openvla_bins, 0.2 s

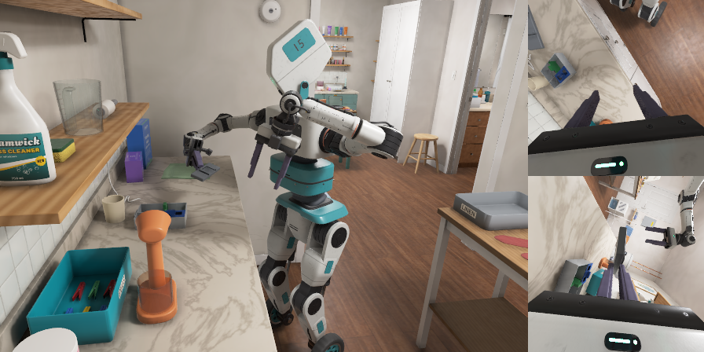R -264 -36 1539, 31 49 -82, 30 -86 -41, 13. L 0 10 1191, -30 86 41, 90 40 -18, 80. Base. Camera 666, 2 -94 -34

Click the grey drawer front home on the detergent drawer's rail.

128 128 128 128 128 128 0 128 128 128 128 128 128 159 128 128 136
